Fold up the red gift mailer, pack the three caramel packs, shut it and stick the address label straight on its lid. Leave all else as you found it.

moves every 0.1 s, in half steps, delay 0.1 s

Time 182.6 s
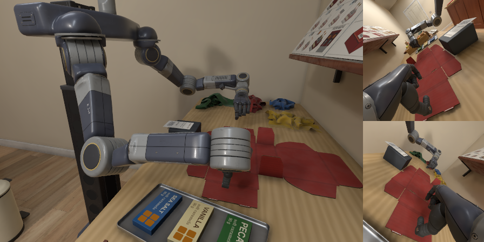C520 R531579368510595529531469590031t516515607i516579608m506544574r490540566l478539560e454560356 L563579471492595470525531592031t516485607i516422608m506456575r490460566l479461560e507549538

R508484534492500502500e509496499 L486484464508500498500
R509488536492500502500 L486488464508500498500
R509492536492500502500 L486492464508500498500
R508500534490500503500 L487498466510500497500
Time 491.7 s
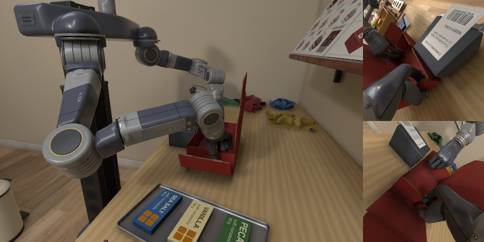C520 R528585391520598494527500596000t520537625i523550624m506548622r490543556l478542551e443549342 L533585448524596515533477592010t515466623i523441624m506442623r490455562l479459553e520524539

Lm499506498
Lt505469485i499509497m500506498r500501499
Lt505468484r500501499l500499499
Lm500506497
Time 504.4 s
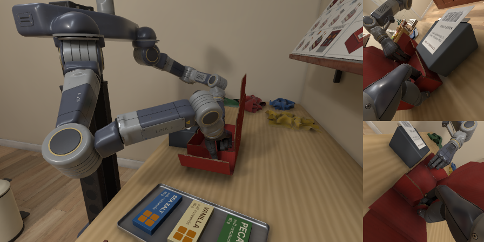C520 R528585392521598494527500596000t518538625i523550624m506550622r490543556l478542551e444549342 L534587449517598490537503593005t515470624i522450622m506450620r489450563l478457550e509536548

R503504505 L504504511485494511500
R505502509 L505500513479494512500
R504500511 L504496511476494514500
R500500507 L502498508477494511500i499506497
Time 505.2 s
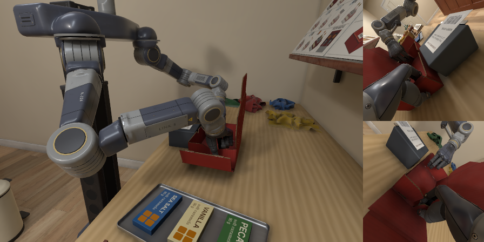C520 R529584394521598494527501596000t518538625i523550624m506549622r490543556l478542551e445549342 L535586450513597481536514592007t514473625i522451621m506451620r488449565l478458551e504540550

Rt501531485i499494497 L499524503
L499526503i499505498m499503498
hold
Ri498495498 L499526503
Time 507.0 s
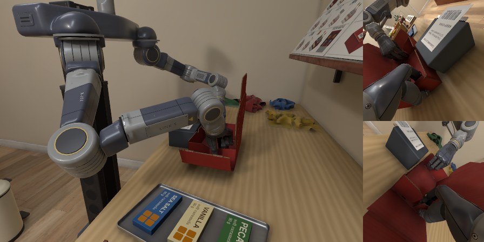C520 R529584394520598494527501596000t519538625i523551624m506549622r490543556l478542551e446549342 L535587451518598495535499594004t515467624i522449622m505449620r489450563l478458549e509534549

L502522511t503475491i500503499m500501501
L502522511494496506500t503477492i500501500m500500501
L502524511t502478492m500499500e485516506
L501524509493496508500t502479493i500501500e485516506
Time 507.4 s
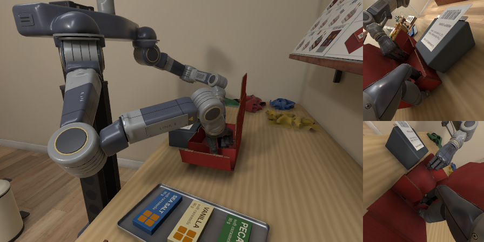C520 R529584395520598494527501596000t519538625i523551624m506549622r490543556l478542551e446549342 L535587451518598493535500594005t515468624i522448623m505448622r489450563l478458549e508535549

Lt502480494i500501500m500499500
L501526509495498507500t502480494i500500499
Lt502481494
Li500500499
Li500500501
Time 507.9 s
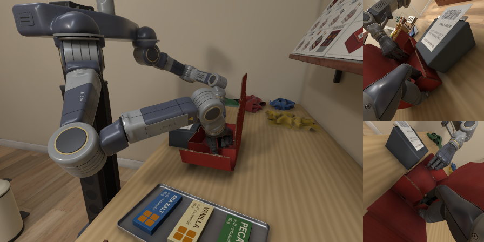C520 R529584395520598494527501596000t519538625i523551624m506549622r490543556l478542551e446549342 L535587451518598493535501594007t515469624i522447622m506447622r489451563l478458549e509534549

Lm500499501
Rt500523491i499494498m499484490
Rt500508497i500498499m500494497 Lm500499500
Rt500499500i500501500m500501500
Rt500498500i500503500m500502500 Lt502481494
Rt500498500i500504500m500503500
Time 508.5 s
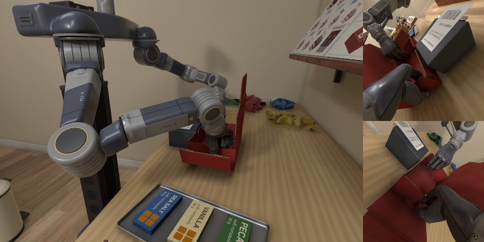C520 R529584394520598494527501596000t519536625i524551624m506550622r490543556l478542551e446549342 L535587451518598493535501594008t515469624i522447623m506446622r489451563l478458549e509534549

Rt500497500i500505500m500504500 Lt502482494
Rt498490499i500512501m500513502r500499502l501498503
Rt497489499i500511501m500513502r500496506l500499503
Rt497493499i500509501m500511502r500497510l501498505 L501524509
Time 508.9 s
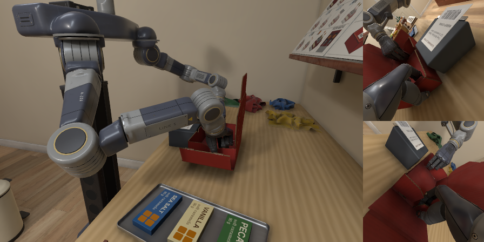C520 R529584394521598494527501596010t519532625i524558624m506556623r490543556l478542552e446549342 L535587451518598492535501594008t515469624i522447623m506446622r489451563l478458549e508534549

Rt498499500l500499503
R502502503r500499508l500500502
R502492503r500500508l500500502
R501478502r500501508
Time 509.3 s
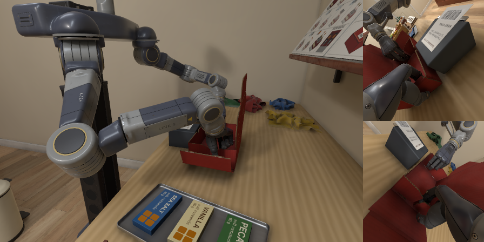C520 R529584394521598494527500596026t516526624i524566625m506566625r490540564l478540556e446549342 L535587451518598493535501594009t515470624i522447623m506446622r489451563l478458549e509534549

R498456504
R495438507502502503500r500501504l501500501e516468484
R492442530505510513500r500500501l501500501
R492456553509516523500r500500499 Li500501499r500501499
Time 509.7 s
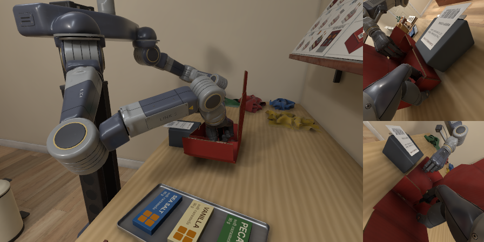C520 R528575395520598494528500596025t516526624i524566625m506566625r490541572l478540558e448545340 L536588452518598492535501594006t515467623i522446624m506446622r489453561l478458549e508535550

R494482566510514524500r500500496l500499501 Lr500501499
R498508564508508521500r500500495 Li500503499
R500542544505504513500r500500496 Lr500501499
R499566522e496526516 Lr500501499
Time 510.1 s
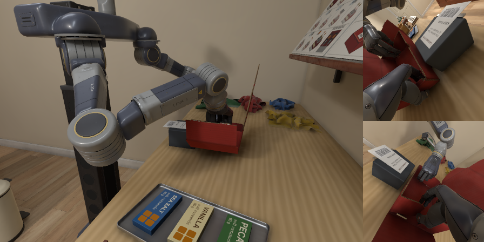C520 R527570408502600499537500593025t515526624i524566625m506567625r490541569l479539559e458541342 L536589453516598491534503594006t515466623i523445623m506445622r489454560l478458550e507536550

R498576508r500500499e485530514
R499576503e484532516 Li500502499r500501499
R500562504 Li500500499
R500546504 Li500499500
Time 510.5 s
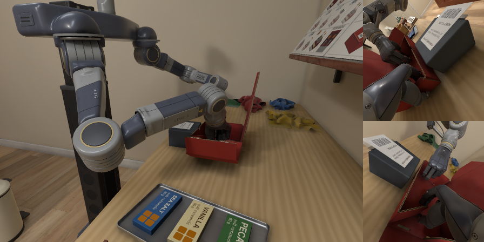C520 R527585411500600500538500592025t513526624i524567625m506567625r490541567l478539559e456548346 L535588451516598493536501593011t515472625i523446623m506446622r489454560l478457551e508535549

R499534503
R498528501t503498501 Lt501475493
R498530501t504498501i500501500
Ri500502501
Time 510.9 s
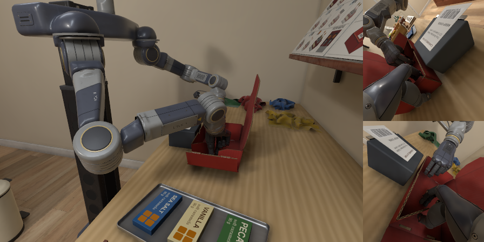C520 R527589411501600500538499592024t513527624i524566625m506567625r490541567l478539559e455550347 L535588451517598494536499593015t515475625i523445624m506446622r489454561l478457551e509534548

Rt505498502
Rt503501500i500501500m500499500r500500499
Rt503506499i500498499m500497499r500500497l501501498 L503512510t501481495r500501499l501501500
Rt503510498i500496499m500496499 L503504510495490503500t500494499r500500499l500500501
R498530501m500496499r500500497l501501497 L503494510498486501500t500501500i500499500m500499500r501500500
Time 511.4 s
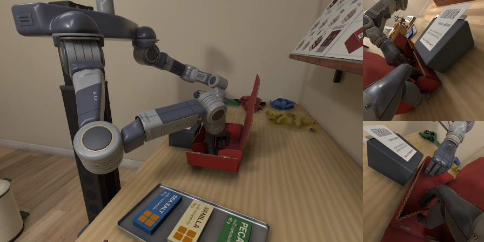C520 R527589411501600500538500592023t513527623i524566624m506566625r490541566l479539559e455550347 L535588451517598494536499593015t515475625i523445624m506446622r489454561l478457551e509534548

Rt503514497i499494499m500496498r500500497 L506486510501488502500t500502500i500498500m500498500r500500499
Rt503511498m500497499r500500497l500500498 L508484509504494500500r500501500
Rt502506499i499498500m500500501r500500497l500500498 L509490508506498499500
Rt502501501i500501501m500503501r500500497l500500498 L510494510505498497500t500499500i500499500m500499500
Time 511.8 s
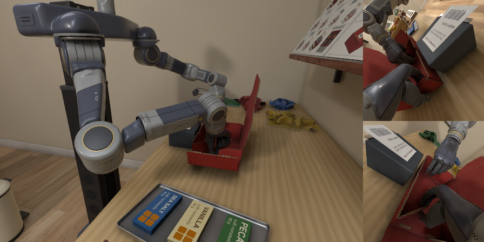C520 R527590412501600500538500592012t514534622i523562623m506561623r490541562l479540556e455550347 L536586453518598500530494595019t515476625i523442624m506443622r489453561l477457552e511531548

Rt502499501i500502501m500504501l500501498 L512498512505498497500m500499500r500502500
Rt502497502r500501498l500501498 L512500512m500499500
Rt501495502i500503501m500503501l500501500 L510502510502498499500t500499500
Ri500501501m500501501r500501501l500500501 Lr500502499
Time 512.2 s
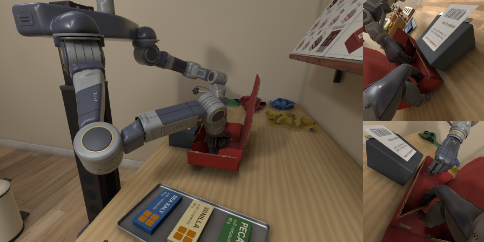C520 R527590412501600501538499592013t514535622i523563624m506564624r490541559l479541553e455550347 L537585454520598504530490595020t515475625i523440625m506441623r489454562l477457552e512529548

Rt501493502i500502501m500502501r500500502l500499502
Rr500499503l500499503 Li500502499m500501499
Rt501492502i501503501r500499503 Lt500492499i500498500m501495502r501506504l502504508
Rm500503501l501499502 Li500497501
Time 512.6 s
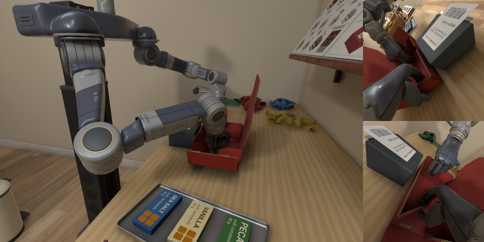C520 R527590412501600501538498592013t514535622i523563624m506564624r490541561l478540555e455550347 L537585454520598505530489595020t515475625i523440624m506441623r489454562l477457552e513529547

Rr500500502l501499502 Lt500492499i500497501
Ri500503502 Lt500493498i500502499m500501500l500501502
Rr500500502 Lt501480494i499510497m499509497r500501499l500500498
Lt503468486i498517494m499515494r500500498
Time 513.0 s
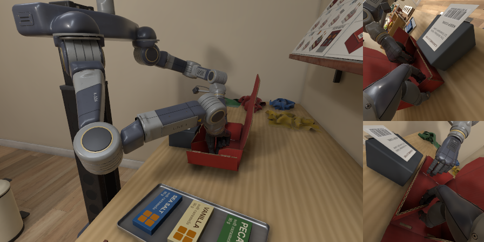C520 R527590412501600501538498592013t514535621i523564624m506564624r491540563l479539558e455550347 L537585454521598505530489595020t515471625i524436625m507436625r490458564l479461560e513528547

Lt504464484i497517494m499514494r500499498l501500497
Lt504464483r500499498l501500497
Li498508497m500506498r500499498
Lm500505498l500500498
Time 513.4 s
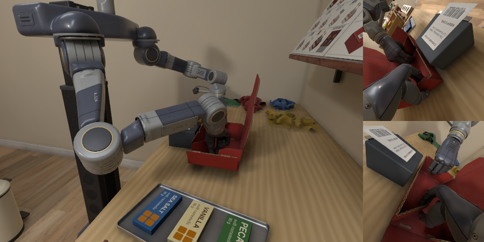C520 R527590412501600502538498592014t514535622i523563624m506565624r491540565l479539558e455550347 L537585454521598506530488594005t515466623i522446622m506447621r489454563l479461556e513528547

Li499508497l500500498
L505502501493498504500t504469486l500500498
Rl500500501 L505502504483498507500t503471487i499507497m500504498l500499498
L506502506471498510500t503472488i499506498m500503499r500502498l500499498
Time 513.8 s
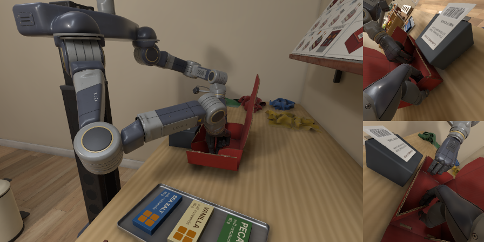C520 R527590412501600502538498592014t514534622i523562624m506565624r491540565l479539558e455550347 L537585454520598506531488594004t515465623i522446623m506447622r489452563l479461554e513528547

L508504509468498512500t503472488i500505498m500502499
L509508511469496511500t503472488i500504498m499501499l500499499e452546521
L510514513477496509500i500503498m499501499l500499499
L511520515t504470488i499504498m499504498
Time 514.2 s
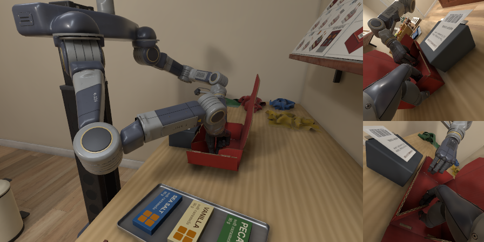C520 R527590412502600502538498592014t514535622i523563624m506565624r491540565l479539559e455551347 L537584454515598488532507594008t514469624i522447623m506446622r489450565l479460552e505536552

L511526515m500504498l500499499
L512532516492494507500t504470489
L513536518
L513540518t503471489
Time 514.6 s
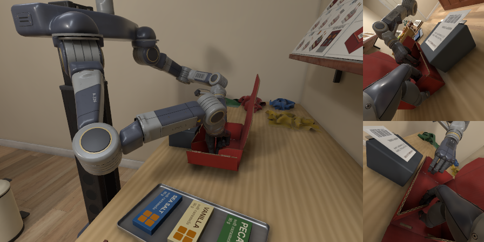C520 R527590412502600502538497592015t514535622i523563624m506566624r491540565l479539559e455551347 L537584454516598484533510594008t515470624i522447622m506447622r488449565l479458551e504537552

L513542518
hold
Rt501494502r499500499l500500499 L513542518m500502499
hold
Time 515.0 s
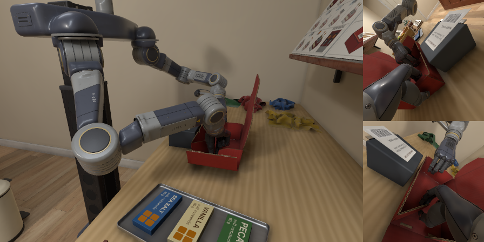C520 R527590412502600502538497592015t514535622i523564624m506566624r491540565l479539559e455551347 L537585454516597484533510594008t515470624i522447622m506447621r488449565l479458551e503537552

hold
L512530516496494509500t504464484i499506497m500505497
L510518513502494508500t505463484i499507497m500506497
Rt501493502 L510510510505494504500
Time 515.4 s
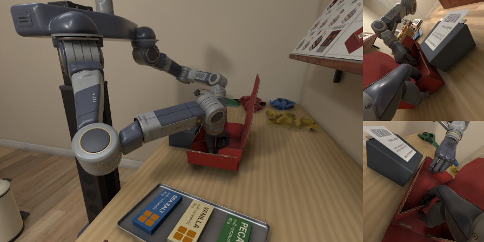C520 R527590412502600502538497592015t514535622i523564624m506566624r490540564l479539558e455551347 L537584454516598487533507594006t515469624i522448622m506448621r488449565l479458551e504537552

L508502507506494503500t505464483m499505497
L507500505508494502500
L506500503507496500500t505466484i499507497e513480495
L506498503504496500500i499508496m500506496
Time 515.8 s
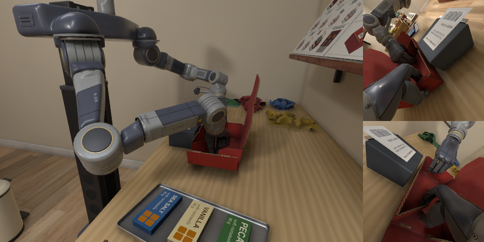C520 R527590412501600502538498592015t514534622i523563624m506565624r490540564l479539558e455551347 L537585454518598498532496595004t515466624i522447622m506448621r489450564l479458551e509532550

L506498503501496502500
L505498504498496501500
L505498504500496500500t504468484
hold
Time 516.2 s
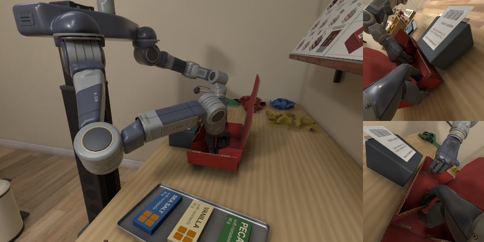C520 R527590412501600502538498592015t514534622i523563624m506565624r490540564l479539558e455550347 L537585454519598502531492595004t515466624i522447622m507447621r489451563l479458551e511529549

hold
L504502502503498498500
L504504502511498496500t503469486m499506497
L504508500516498495500t503470487
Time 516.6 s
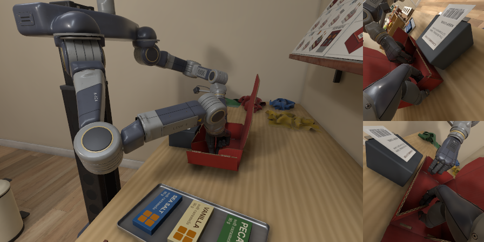C520 R527590412501600501538498592015t514534622i523563624m506565624r490540564l479539558e455550347 L537585454521598506531488594004t515465623i522447622m507447621r489452562l479458551e513528548

L504512500519498493500
L503514501521498492500t503472487r500501499
L503518501522498494500
L504520502522500494500i499508497r500501499
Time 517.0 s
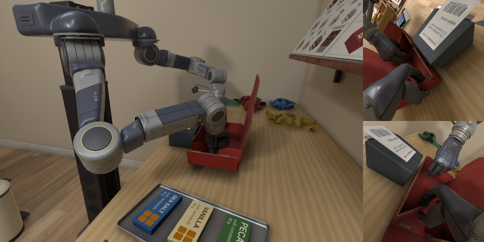C520 R527590412501600501538498592015t514534622i523563624m506565624r490540564l479539558e455550347 L537585454525595520529473592004t515465624i522447622m507446621r489454561l479458551e518523543

L505522504519500493500e523478468
L505522504516500495500e517486474
L503522505514500496500t503470487i499506498m499506499r500501499
hold
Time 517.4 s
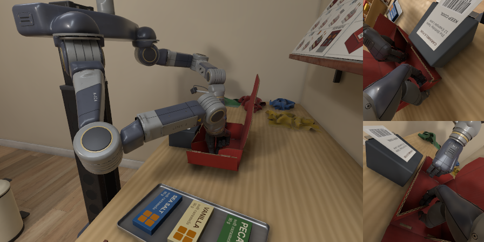C520 R527590412502600501538498592015t514534622i523563624m506565624r490540564l479539558e455550347 L537586454528591529528463589006t516466623i523446622m507445621r489454560l479458551e523518537

hold
hold
L503512505498502501500t503469486i498509497m499508496r500501498
L502504508488502503500t504468485m499509496
Rm500501501 L501502506480502502500
